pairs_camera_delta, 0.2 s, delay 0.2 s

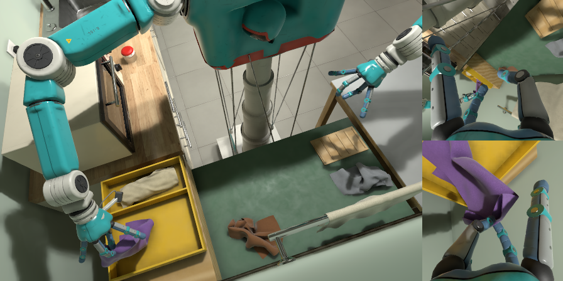R -259 284 664, 29 83 47, 19 43 -88, 0, tips 0 -3 125, 85 0 118, 0 10 125, -83 0 119. L 427 -149 820, -57 54 62, 78 12 62, 28, tips 0 21 123, 91 0 113, 0 -21 123, -96 0 109. Base. Camera 1773, -14 -46 -88

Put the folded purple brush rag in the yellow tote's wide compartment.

R: position x=+10 y=+31 z=+8 rotation rx=+0.0 ry=+0.0 rz=+0.1 grip=-1 thumb thumb_x=+0 thumb_y=+22 thumb_z=-16 index index_x=+0 index_y=+0 index_z=+0 middle middle_x=+0 middle_y=-30 middle_z=-22 ring ring_x=-2 ring_y=+0 ring_z=-1 | L: position x=+0 y=+0 z=+0 grip=+1 index index_x=+4 index_y=+0 index_z=-4 middle middle_x=+0 middle_y=+0 middle_z=+0 ring ring_x=+0 ring_y=+0 ring_z=+0 | base forward=+0 left=+0 turn_left=+0.0
